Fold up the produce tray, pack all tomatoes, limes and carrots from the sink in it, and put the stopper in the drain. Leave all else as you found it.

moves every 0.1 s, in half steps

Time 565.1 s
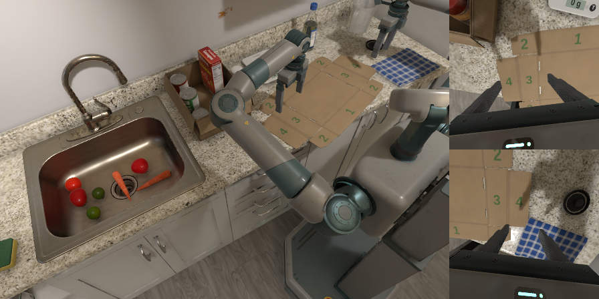C553 R655716532494600494576509564082e723656479 L549714464500600501565500576128e488658404

R373520424484496521482 L554516482503452499500
R370520422482496520500 L554516482503452499500
R370520422481496521482 L555518480503452499500
R367522422481496521500 L555518480503452499500
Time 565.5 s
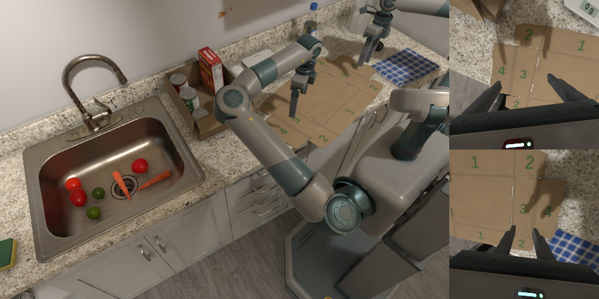C553 R637720522485598486574521565046e717653483 L556717462499600502546499589128e492656406

R369522423483496522482 L555518480503452499500
R369520423483496522500 L554516482503452499500e532478516
R370520422483496522482 L554518482503452499500e532476513
R370520422481496521500 L554516482504452500500
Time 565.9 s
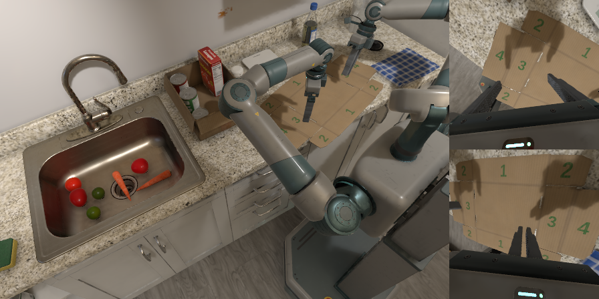C553 R616723510475594476569535564010e709649488 L565720460499600503521497598128e496652408

R371524423481498521490 L554518482504452500500
R386542433484498521500 L554516482504452500500
R407562445487498518500 L554518482504452498500
R440574464 L554518482504452498500
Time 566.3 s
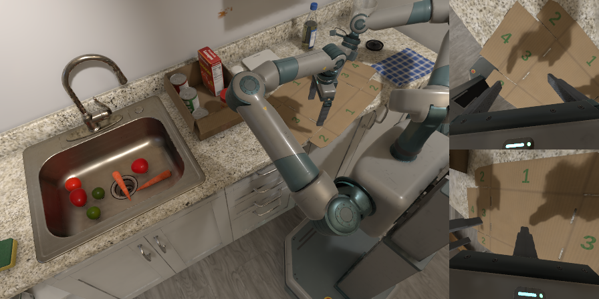C553 R598730499467588467564547561000e698649494 L573723457497600505494495600128e503648411

R467572477 L554518482503452499500
R479554472498500503500 L555518480503452499500
R480532459 L555516480503452499500
R476520445 L555516480503450499500
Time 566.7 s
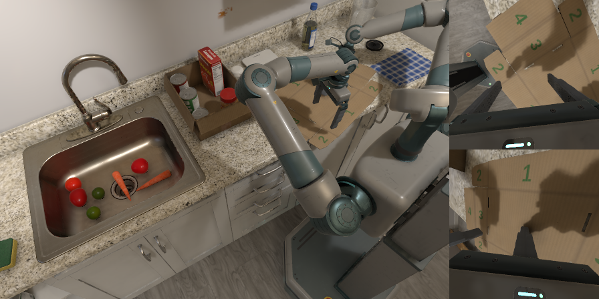C553 R592738495464587466562550560000e694651497 L584726454496600506464493593128e510645413

R476522441 L552518481503452499500
R485530462 L551518483503452499500
R497536485 L550518485503452499500
R503538495 L547516485503458499500e552476509
